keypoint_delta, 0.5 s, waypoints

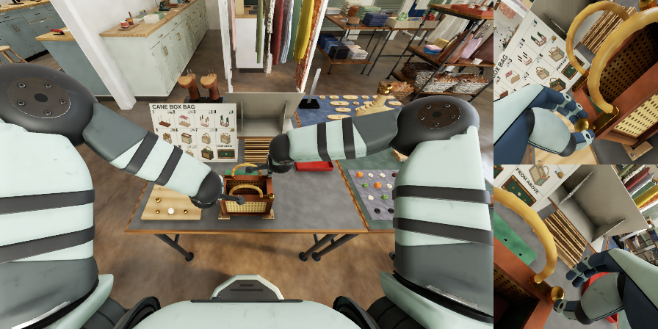R 89 507 384, 1 100 0, 10 0 99, 28, tips 13 19 104, 20 60 106, 5 59 105, -9 34 56. L -95 520 292, 0 100 0, 9 0 -100, 14, tips 13 -26 104, 19 -52 105, 5 -53 105, -8 -36 47. Base. Head 0 50. Camera 679, 0 77 64, 100 0 0

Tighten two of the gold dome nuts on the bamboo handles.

R499500500501500495501500504t500499500i500500499m500500500r500500500 L502507501498501514501500486t500491497i499505499m500506498r500501501 B500500500 E501500
